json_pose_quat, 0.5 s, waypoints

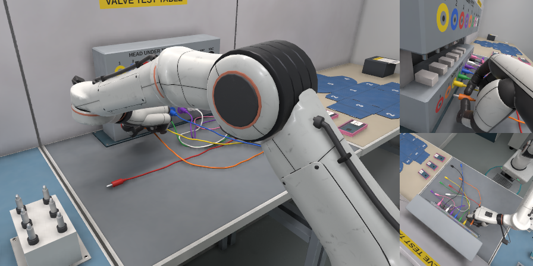R 845 31 899, 51 -18 -84, 13 -95 28, 0, tips 25 51 154, 26 80 157, 9 64 90, -14 61 80, -31 59 73. Base. Camera 37 313 1312, 77 -45 -45, -49 -87 1
{"arm": {"position": [0.845, 0.031, 0.899], "rotation": [0.119, 0.954, 0.101, 0.256], "gripper": 0.000, "thumb": [0.025, 0.051, 0.154], "index": [0.026, 0.080, 0.157], "middle": [0.009, 0.064, 0.090], "ring": [-0.014, 0.061, 0.080], "little": [-0.031, 0.059, 0.073]}, "base": [0.000, 0.000, 0.000]}

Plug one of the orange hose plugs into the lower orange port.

{"arm": {"position": [0.859, 0.030, 0.898], "rotation": [0.129, 0.954, 0.068, 0.262], "thumb": [0.026, 0.055, 0.152], "index": [0.026, 0.076, 0.155], "ring": [-0.015, 0.061, 0.079]}}
